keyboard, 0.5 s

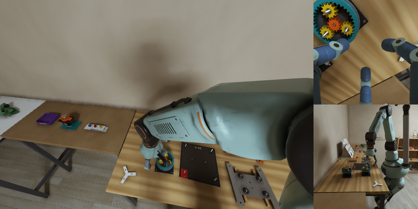R -22 542 221, 1 100 0, -98 1 -19, 54, tips 0 -36 147, 30 17 147, -30 17 147. Base. Camera 669, 0 68 74, 100 0 0

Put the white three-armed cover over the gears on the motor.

> a84 f27 s23 q26 x11 thumb 0 1 0 index 1 0 0
